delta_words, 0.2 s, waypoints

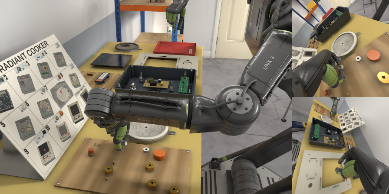R 148 310 1281, -1 100 -1, -68 -1 -74, 6, tips 15 32 125, 16 61 125, 6 43 74, -10 41 66, -22 39 59. L -70 494 620, 0 100 0, -18 0 -98, 4, tips 18 -32 106, 18 -60 108, 6 -44 69, -10 -40 61, -21 -40 55. Base. Camera 506, 0 47 88, 100 0 0

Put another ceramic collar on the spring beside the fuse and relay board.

R right 0 tipaway 0 open 1t500500500i500500500m500500500r500500500l500500500 L right 2 up 15 away 29 tipaway 1 close 4t500497498i501505498m500500498r500500498l500500499 B500500500
